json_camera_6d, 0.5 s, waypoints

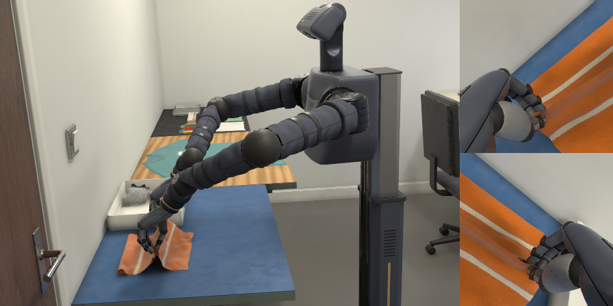R -218 215 1835, 4 96 26, -100 5 -2, 0, tips 15 43 122, 22 56 125, 4 55 124, -12 52 122, -28 54 109. L -220 273 1622, 4 96 26, 100 -3 -5, 0, tips 16 -41 123, 21 -55 125, 5 -54 125, -13 -51 121, -27 -53 109. Base. Camera 748, -6 -96 -26
{"right": {"position": [-0.218, 0.215, 1.835], "rotation": [0.034, 0.260, -0.965, -0.998, 0.051, -0.021], "gripper": 0.000, "thumb": [0.015, 0.043, 0.122], "index": [0.022, 0.056, 0.125], "middle": [0.004, 0.055, 0.124], "ring": [-0.012, 0.052, 0.122], "little": [-0.028, 0.054, 0.109]}, "left": {"position": [-0.220, 0.273, 1.622], "rotation": [0.041, -0.263, 0.964, 0.998, -0.030, -0.051], "gripper": 0.000, "thumb": [0.016, -0.041, 0.123], "index": [0.021, -0.055, 0.125], "middle": [0.005, -0.054, 0.125], "ring": [-0.013, -0.051, 0.121], "little": [-0.027, -0.053, 0.109]}, "base": [0.000, 0.000, 0.000]}

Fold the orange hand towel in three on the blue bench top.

{"right": {"position": [-0.238, 0.126, 1.811], "rotation": [0.071, 0.264, -0.962, -0.995, -0.052, -0.088], "gripper": 0.000, "thumb": [0.017, 0.053, 0.118], "index": [0.021, 0.048, 0.122], "middle": [0.004, 0.054, 0.124], "ring": [-0.012, 0.052, 0.122], "little": [-0.027, 0.054, 0.109]}, "left": {"position": [-0.234, 0.183, 1.598], "rotation": [0.041, -0.262, 0.964, 0.997, 0.080, -0.021], "gripper": 0.000, "thumb": [0.017, -0.053, 0.118], "index": [0.020, -0.047, 0.122], "middle": [0.004, -0.052, 0.123], "ring": [-0.013, -0.052, 0.121], "little": [-0.027, -0.053, 0.109]}, "base": [0.000, 0.000, 0.000]}
